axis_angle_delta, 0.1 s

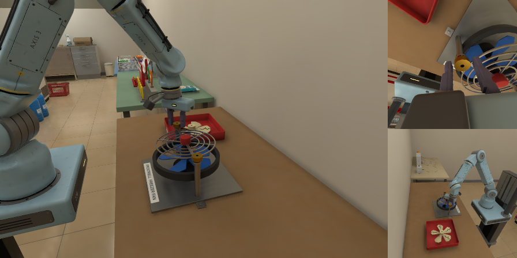R 499 65 141, 0 0 -100, 68 -73 0, 35. Base. Camera 356 -621 429, 28 87 -41, 95 -31 -2

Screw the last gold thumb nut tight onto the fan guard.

position: -0.4 -0.7 0.0; rotation: 0.00 0.00 1.00 28.0
base: 0.0 0.0 0.0
